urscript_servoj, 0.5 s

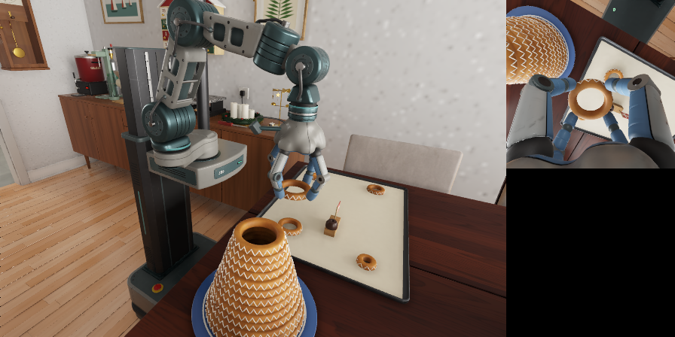R joints 75 -76 18 94 -1 68 -72, 496 -151 196, 0 1 -100, 28 96 1, 75, tips 0 -47 158, 46 0 157, 0 48 157, -48 0 158. Torso joints 530. Base. Camera 684 -660 478, -46 78 -41, 85 52 4
servoj([1.3099, -1.3245, 0.3116, 1.6377, -0.0239, 1.1938, -1.2482])
rq_move(135)
set_thumb([0.000, -0.047, 0.158])
set_index([0.046, 0.000, 0.157])
set_middle([0.000, 0.048, 0.157])
set_ring([-0.048, 0.000, 0.158])
set_torso([0.530])
set_base([0.000, 0.000, 0.0000])

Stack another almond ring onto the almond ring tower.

servoj([1.3058, -1.0314, 0.3870, 1.3963, -0.0146, 1.3613, -1.5427])
rq_move(158)
set_thumb([0.000, -0.044, 0.158])
set_index([0.041, 0.000, 0.156])
set_middle([0.000, 0.043, 0.157])
set_ring([-0.043, 0.000, 0.157])
set_base([0.000, 0.000, -0.0005])
